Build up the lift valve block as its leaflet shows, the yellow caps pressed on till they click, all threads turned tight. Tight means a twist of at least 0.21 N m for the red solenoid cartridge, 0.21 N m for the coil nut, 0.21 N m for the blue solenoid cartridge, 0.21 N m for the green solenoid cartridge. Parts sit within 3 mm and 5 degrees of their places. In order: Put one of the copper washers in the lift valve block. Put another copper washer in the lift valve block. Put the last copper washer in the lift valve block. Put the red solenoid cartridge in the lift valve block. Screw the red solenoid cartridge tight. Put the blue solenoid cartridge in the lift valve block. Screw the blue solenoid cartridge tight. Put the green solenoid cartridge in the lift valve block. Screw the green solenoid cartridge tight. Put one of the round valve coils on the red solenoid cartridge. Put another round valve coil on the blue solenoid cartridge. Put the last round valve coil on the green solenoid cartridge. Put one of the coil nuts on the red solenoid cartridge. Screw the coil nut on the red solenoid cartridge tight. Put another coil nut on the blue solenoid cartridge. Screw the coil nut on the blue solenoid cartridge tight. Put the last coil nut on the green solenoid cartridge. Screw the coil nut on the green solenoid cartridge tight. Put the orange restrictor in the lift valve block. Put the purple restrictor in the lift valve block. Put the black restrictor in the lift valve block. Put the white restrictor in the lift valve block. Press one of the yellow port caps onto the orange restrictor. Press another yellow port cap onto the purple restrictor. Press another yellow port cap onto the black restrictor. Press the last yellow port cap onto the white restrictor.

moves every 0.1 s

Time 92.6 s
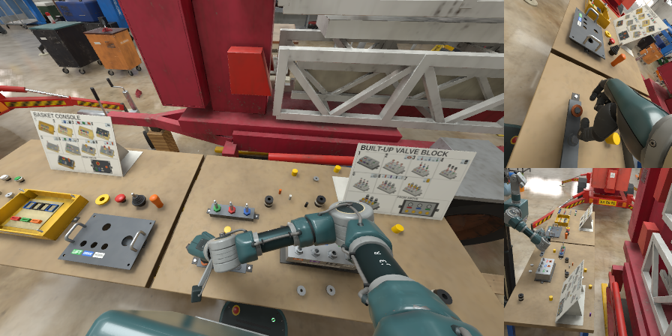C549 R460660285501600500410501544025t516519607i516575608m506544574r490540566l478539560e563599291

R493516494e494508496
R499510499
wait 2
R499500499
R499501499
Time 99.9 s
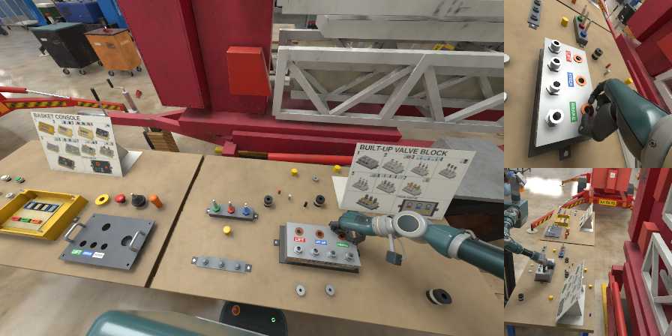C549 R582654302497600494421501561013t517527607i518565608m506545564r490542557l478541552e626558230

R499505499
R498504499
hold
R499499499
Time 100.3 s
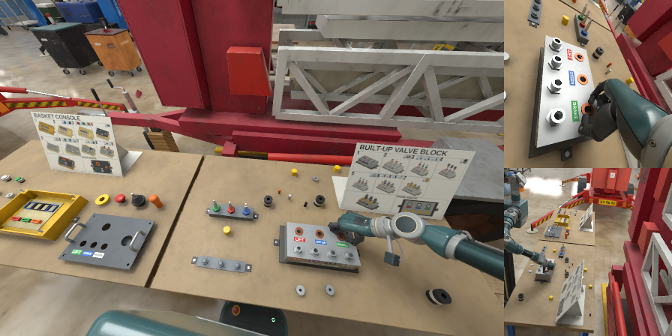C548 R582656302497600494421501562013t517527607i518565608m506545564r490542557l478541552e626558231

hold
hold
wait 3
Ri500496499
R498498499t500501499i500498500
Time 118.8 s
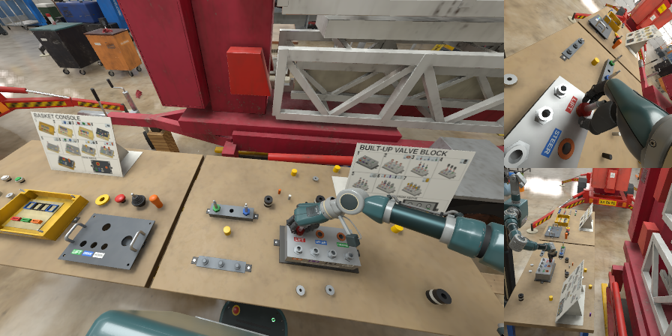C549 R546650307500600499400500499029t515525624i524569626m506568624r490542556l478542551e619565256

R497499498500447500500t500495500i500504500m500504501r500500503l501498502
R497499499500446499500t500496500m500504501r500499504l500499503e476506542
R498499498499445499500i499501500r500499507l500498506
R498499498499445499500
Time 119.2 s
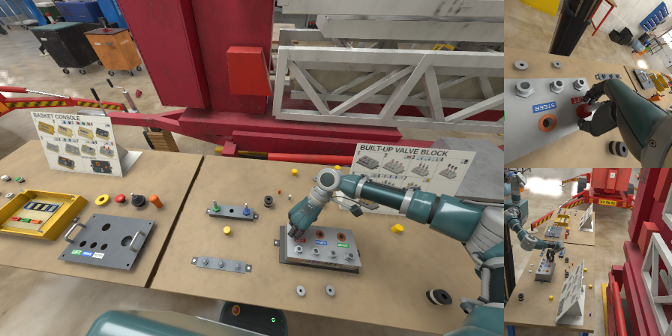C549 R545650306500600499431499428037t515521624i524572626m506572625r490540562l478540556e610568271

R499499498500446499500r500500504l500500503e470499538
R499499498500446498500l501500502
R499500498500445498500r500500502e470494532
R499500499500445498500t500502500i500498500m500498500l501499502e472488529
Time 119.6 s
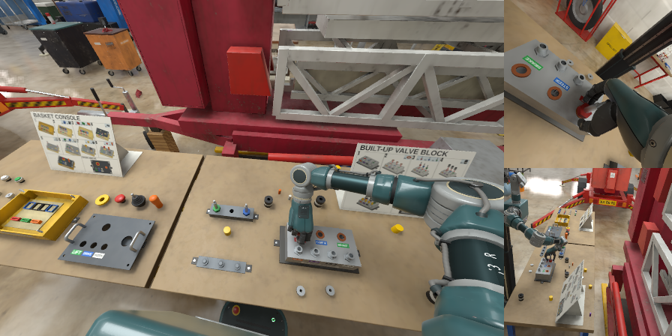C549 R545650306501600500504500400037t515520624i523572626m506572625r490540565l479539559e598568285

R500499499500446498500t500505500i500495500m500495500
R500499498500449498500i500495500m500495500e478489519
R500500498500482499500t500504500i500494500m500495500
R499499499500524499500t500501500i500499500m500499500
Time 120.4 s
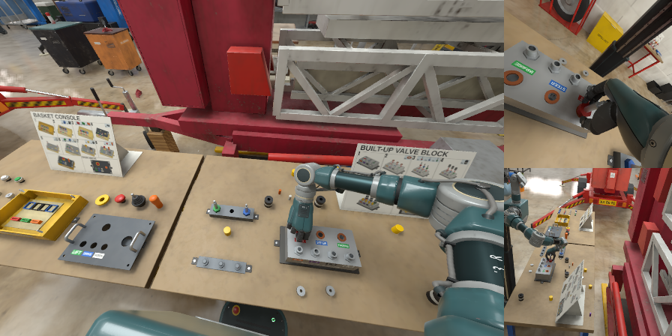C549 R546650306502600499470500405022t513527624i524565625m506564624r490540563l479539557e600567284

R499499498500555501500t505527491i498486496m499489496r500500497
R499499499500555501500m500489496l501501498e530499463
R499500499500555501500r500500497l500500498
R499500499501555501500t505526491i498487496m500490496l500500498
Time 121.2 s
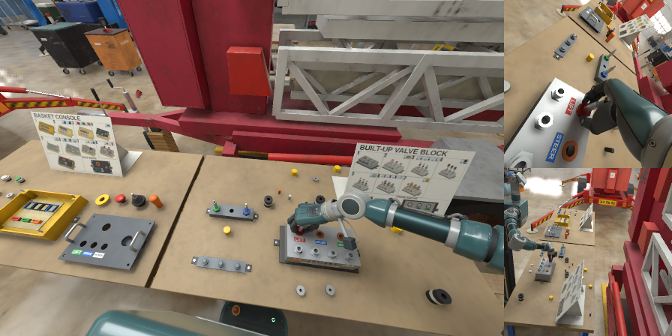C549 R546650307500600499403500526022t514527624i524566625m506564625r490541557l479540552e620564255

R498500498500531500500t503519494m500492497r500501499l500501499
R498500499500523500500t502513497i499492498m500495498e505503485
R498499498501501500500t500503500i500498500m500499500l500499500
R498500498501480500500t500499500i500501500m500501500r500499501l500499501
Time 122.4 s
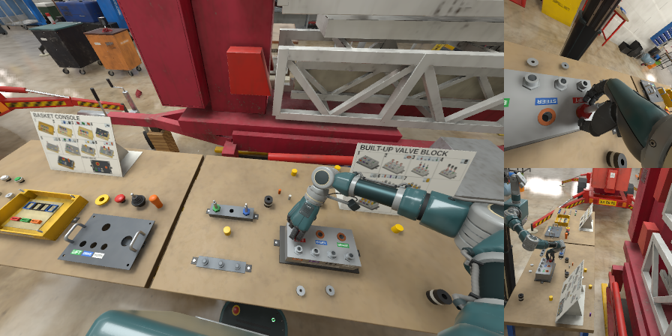C549 R545650306500600499443499418037t515521624i524573626m506573625r490540562l479539557e608570274

R500500499500446498500r500500502
R500500499501446498500r500500502l500500502e470494533
R499500499501446498500i500498499r500500503e471487531
R500500500501446498500t500505500i500493499m500496500
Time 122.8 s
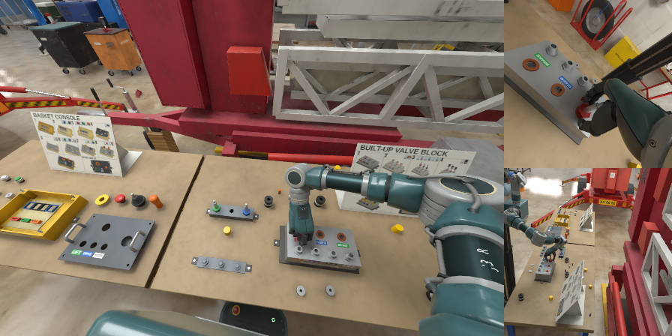C549 R545650305501600500520500402036t515521624i524571625m506573625r490540565l479539559e596567287

R500500500501446498500i500494500e479490519
R500500500500459499500m500495500
R500499500500481499500t500504500i500497500m500496500
Rt500498500i500499500m500496500
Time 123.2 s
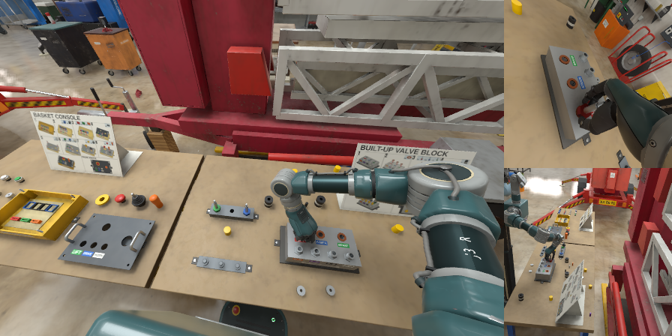C549 R546650306502600500562499422027t515525624i524567626m506567625r490540566l479539560e590565293

Rt500506499i499496499m500498499r500501499
Rt501517495i499491497m500495497r500500498l500500498
R498500499501514500500t503528491i498487496m500491496r500500497l501500497
R498500499500535500500t503527491i498487496m500490496r500500497e512505490
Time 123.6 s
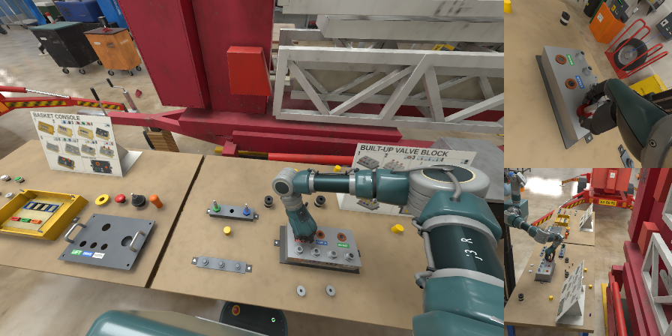C549 R546650306502600501550500413023t515527624i524565625m506565624r491540564l479539557e591565292

R498499499500549501500t503527491i498485496m500489496r500500497l501501497
R498499499500554501500r500500497
R499500499500554501500r500500497l500500498e526506475
R499500499500554501500t503526491r499500497l500500498
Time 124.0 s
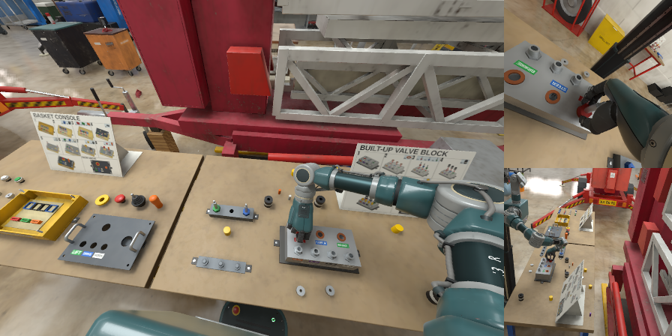C549 R546650306502600499473499404023t514527624i525565626m507565624r491540560l479540554e600568284

R499500500500554500500t504525492i497487496l500500498e529503467
R499500500501553500500t504523493i497488496m499491497r500501498l500501498
R499500500501553501500t504521493i498489496m499492497r500501498l500501498e528497462
R499500500501554501500t503520494
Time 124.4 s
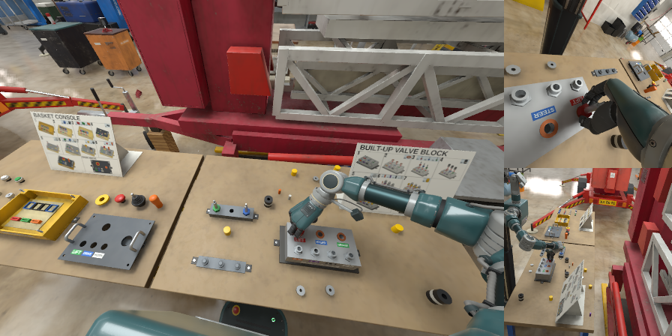C549 R545650306501600498412500453023t515527624i524565625m506565624r490541557l479541552e612568270

R500500500501554501500t503519494i498489497m500493497r500501499l500501499
R500500500501553501500t503522493i497488497m500491497e520492461
R500500500501547500500t503523492i497487496m500490496r500502499
R500500500501539500500t503524492i498485495m499489496
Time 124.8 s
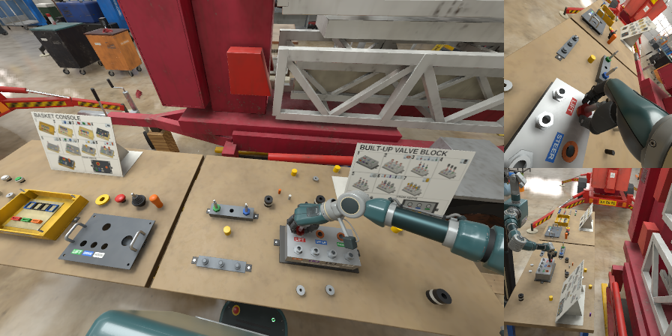C548 R546650307500600498403500524023t515528624i524566626m506565624r490542556l478541551e620565255

R499500500501533500500
R499499500501524500500t502517495i498489497m500492497e505502484
R499499500501502500500t500505499i499498500m501498500
R499500500500481500500t499499500i499502500m501501500
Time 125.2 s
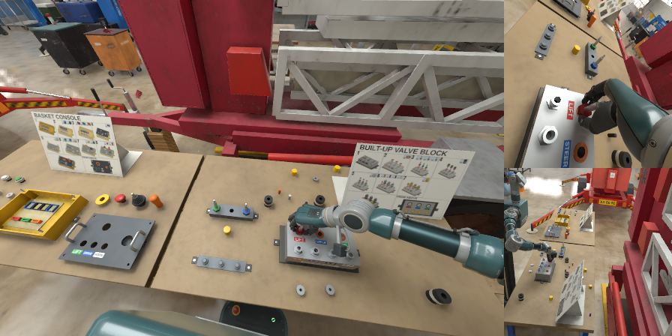C548 R546650307499600499409500542024t517527624i524566626m506565625r490543556l478541551e622565250

R499500500500471499500t499499500i499502500m500502500
R498500499500463499500t498498500i499502500m500502500e492514515
R498499498500453500500t498498500i500502500m500503500
R497499498500446500500t499495500i500505500m500505500r500499502l500499501
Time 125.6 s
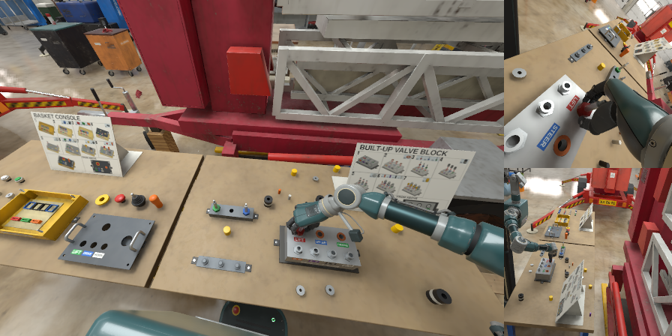C549 R546650307500600499401500484030t516524624i524570626m506569625r490543556l478541551e618569257

R496499498500445500500t499496500m500505500r500498504e478506541
R497499498499445499500i500502499m500504500r500499503l500498505e474504543
R498499498499445499500m500501500r500499506l500499504
R498499498500445499500e471499539
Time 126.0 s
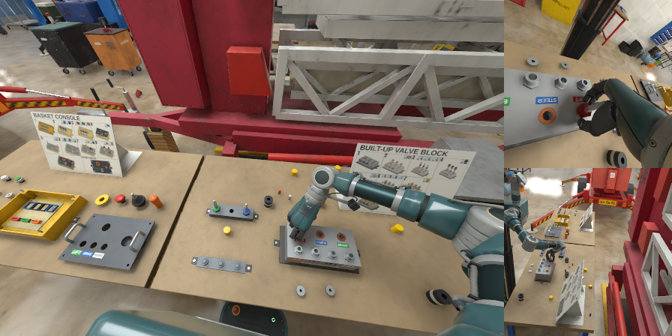C549 R545650306501600499443500418037t515521624i524573625m506573625r490540562l478539556e608572273

R499500498500445499500r500499504l501500502
R499499498500445498500e471490534
R499499498500445498500i500501500r500500502l501500503
R499499499500445498500t500505500i500495500m500496500e474490525
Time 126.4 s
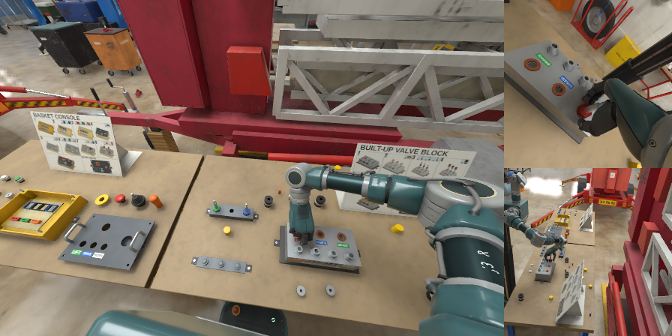C549 R546650306501600501520500402037t515521624i524573625m506573625r491540565l479539558e597569287

R499500498499446498500i500491500l500500502
R499499499499473499500i500496500m500496500
R499499499500516500500t500498500i500496500m500496500
R500500499500545500500i500501500m500496500e516506486
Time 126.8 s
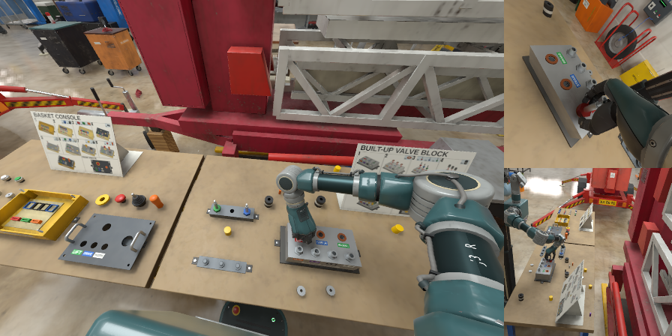C549 R546650306502600501532500405029t515523624i524566625m506567625r491540566l479539560e593568290

R500500499500553500500t500501500m500501500
R499499500500554500500t501514498i499496499m500497499r500500499l500500499e524504477
R498499499500554501500t502524493i498490497m499492496r500500497l500500497
R498499500500554501500t503527491i498487496m499487495l501500497
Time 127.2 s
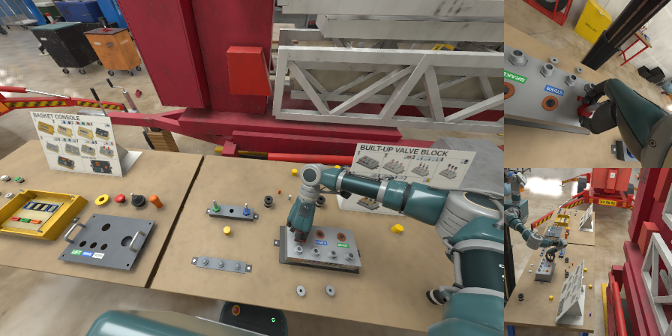C549 R546650306502600499454500411024t515528624i523566625m506567625r491540564l479539558e603570280

R498499499500554501500r500500497e529501463
R498499499501553501500t503525491i499486496m500486495r500500497l501501498
R498499500501553501500l500500498e527495458
R499499500501554501500i498487496r499500497l500500498
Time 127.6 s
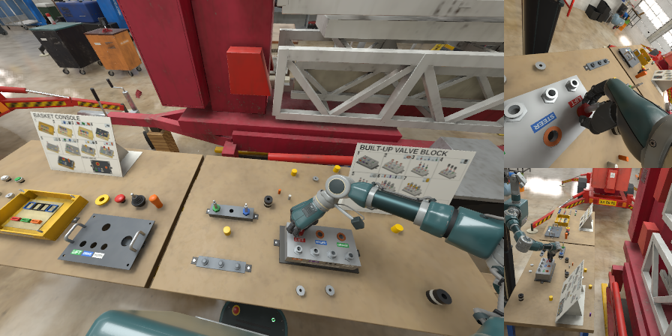C549 R545650306501600498404500471023t515528624i524565625m507566625r491540561l479540555e614569264

R499499500500554501500m499487495r499500497l500500498
R500499500500548501500e515489469
R500499500501540501500r500501498l500501498
R499499500501534500500e507497480
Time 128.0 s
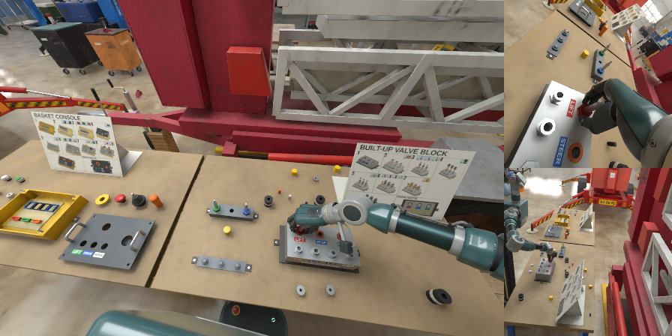C549 R546650306499600499407500537023t515528624i524566625m506567625r490540558l479541553e621566252

R499499500501522500500t501516496i499492498m500492497
R499499500500498500500t500503500i500499500m500499500r500499501l500499501
R499499500500478499500t500499500i500501500m500501500
R499500500500468499500t499499500i500501500m500501500e494509513
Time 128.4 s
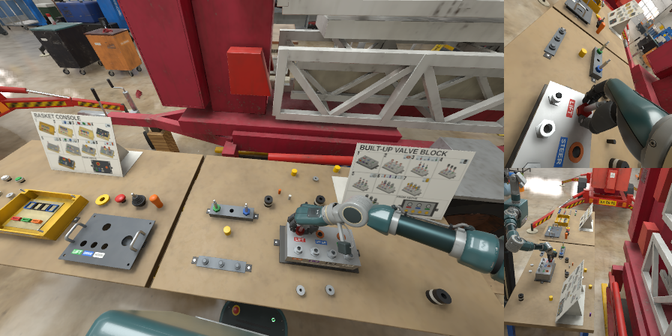C549 R546650307500600499404500529027t516526624i524568626m506568625r490540558l478540553e621566251

R498500499500459500500t499498499i500501499m500502499
R498500498499451500500t499498500i500501500m500503500
R497499499500447500500t499494500i500504500m500504500r500500502l501500502
R497499499500445499500l501499502
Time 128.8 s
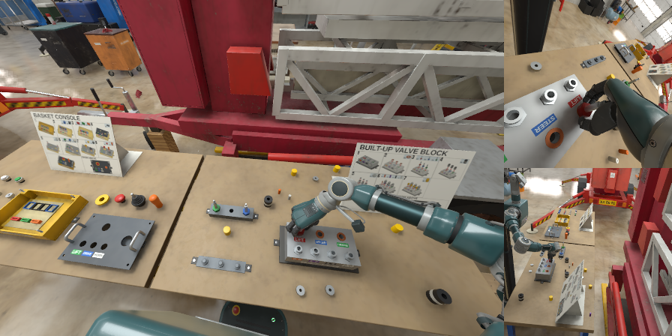C549 R545650306500600499409500459034t515522624i524571625m506571625r490539560l479540554e615571261

R497499498499445499500t500497500i500502500m500502500r500501504l501498503
R498499498499445499500e472502540
R499499498500446499500r500501503l500500502
R499499498500446498500r500500502e471496535
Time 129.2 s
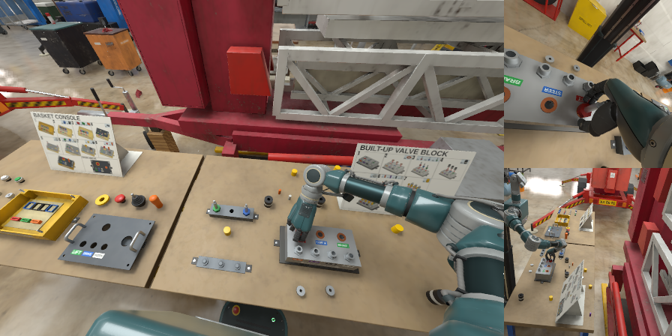C549 R546650306500600500466500406037t515520624i524572625m506572625r490540564l479538557e605573277

R499500498500445498500r500500502l500500501e471490534
R499499499500445498500t500502500i500498500m500498500r500500502l500501502
R499499498500445498500t500505500i500495500m500496500e476489524
R500499498500448498500i500495500m500496500
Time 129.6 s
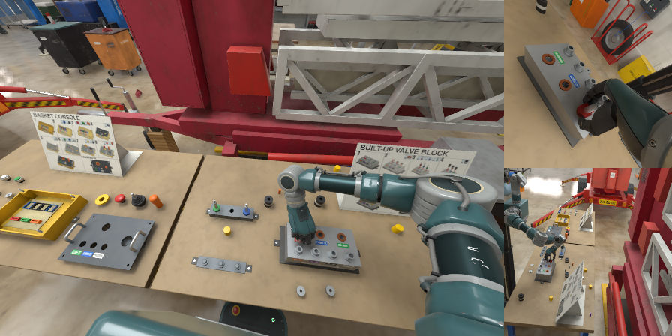C549 R546650306501600501545501411031t515523624i524569625m506570625r490540566l479539559e594569289

R500499499499466498500t500504500i500495500m500496500
R499500499499487499500t500499500i500496500m500496500
Rt500501500i500499500m501500500
Rt500510498i499496499m500497499r500500499l500500499
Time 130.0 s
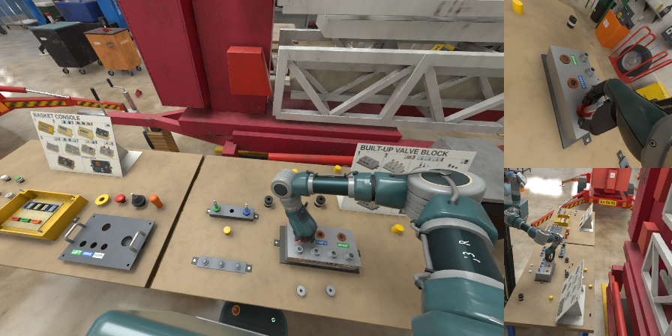C549 R546650306501600500562500422028t515523624i524565625m507567625r490540566l479539559e591567292

R499499499500503499500t501520495i499492497m500494497r500500497l500500497
R499499499500520499500t502521494i499492497m499492497l501500497
R499500498500541500500t502522493i499491497m499493497r500500497
R499499498501552501500t503524493i498489497m499491497r500500497l501501498e520507482
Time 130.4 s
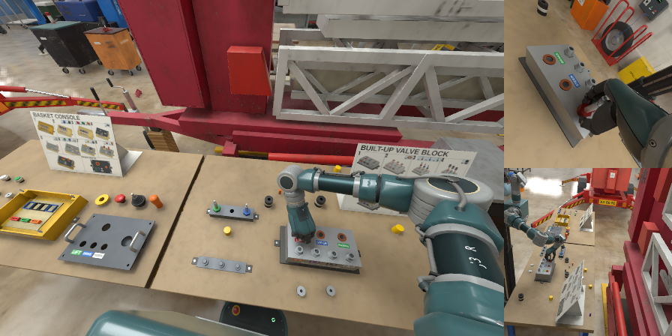C549 R546650306502600500527500404023t515526624i524565625m506564624r490540562l479539556e594569289

R499499498500554501500t503526491i498488496m500491496l500500498
R499499498500555501500r500500497l500500498
R499499499500555501500t504528490i498486496m500489496l500500498e527503470
R499499499500555501500r500501497l500501498
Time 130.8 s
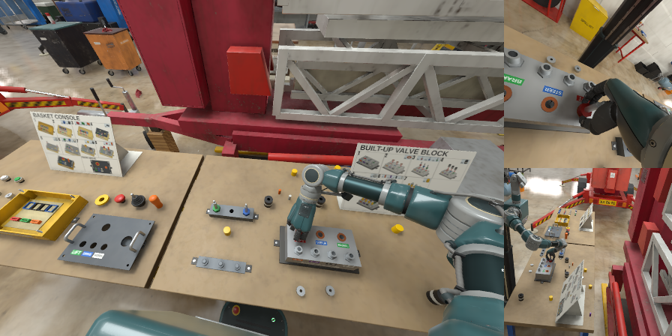C549 R546650306502600499450500413023t514527624i525564625m506564624r491540559l479540553e604572278

R499499499500555501500
R499499499500555501500e528498459
R499499499500555501500t504525492i497488496m500490496r499501498l500501499
R499499499500555501500t504524493m500491497
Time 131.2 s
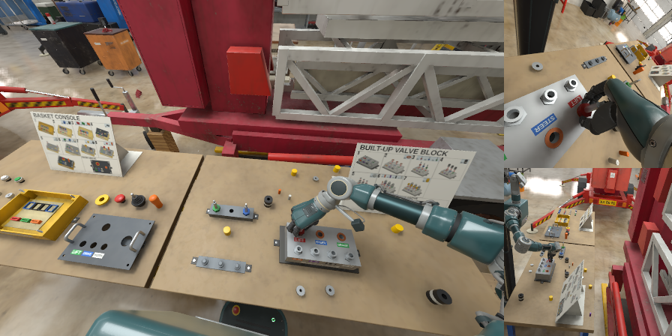C549 R546650306501600498403500476023t514527624i524564625m506564624r490542557l478541552e615571262

R499499500500554501500t504522493i497489496r499501499l500501499e519490462
R499499500501547501500t504521494i498489497m500492497r500502499
R499499500501539501500t504520494i498489497
R498499500500534501500t503519495i498489497r500501500e507501478
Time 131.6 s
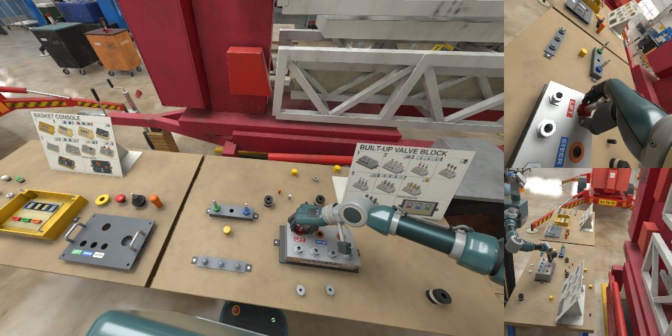C549 R546650307499600499409500540023t515527624i524565625m506565624r490543556l478542551e621567250

R498499500500514500500t501509498i499495499m500497499
R498499499501488500500t499500500i500501500m500501500r500499500
R498500500500472499500t499499500m500501500
R498500499500464499500t499499500i500502500m500502500
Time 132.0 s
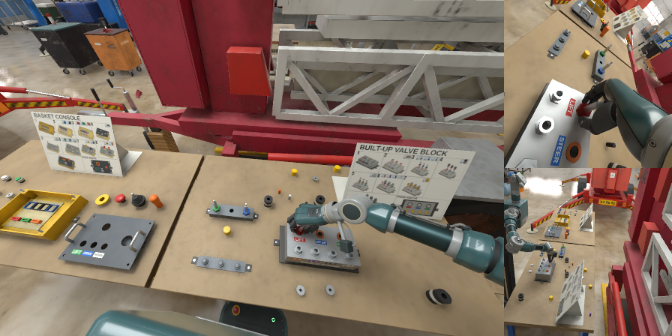C549 R546650307500600499403500522026t515525624i524566626m506566625r490542556l478542551e621568250

R498500498500455500500t500498500i500502500m500503500
R498499498500448500500t500496500i500504500m500504500
R498499498500446500500t500496500i500505500m500506500r500500503l501498502e479507540
R498499499500446499500m500504501r500499504l500499503
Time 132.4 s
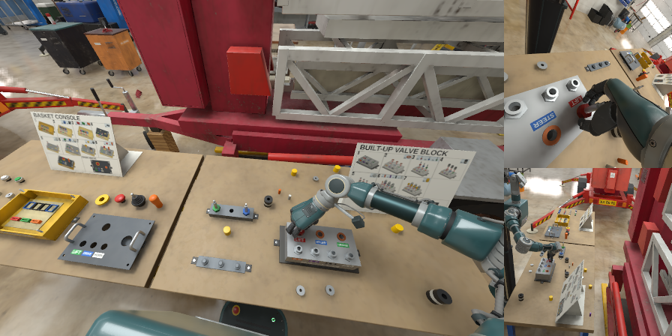C549 R545650306500600499414499450036t515521624i524572626m506572625r490542558l479541552e614572264

R499500499500446498500r500498507l500498506
R499500499500446498500e471501539
R499500499500446498500r500500504l500500503
R500499500500446499500r500500502l501500502e472496532
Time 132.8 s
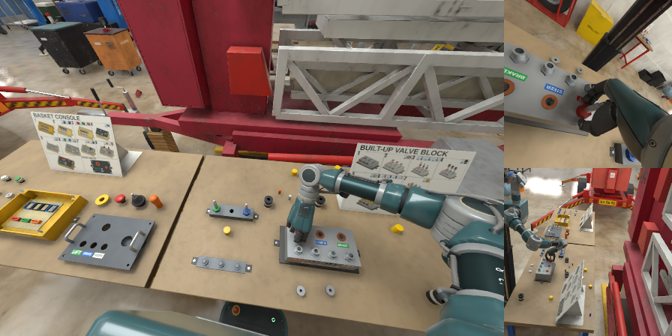C549 R545650305501600499476499403037t515521624i524573626m506573626r490541564l478540558e603573279

R500500499500446499500r500500502
R500500499501446498500t500505500i500494500m500494500l501499502e476493524
R500500499501446498500r500500501l500500501
R500500500501466498500t500505500i500493500m500494500
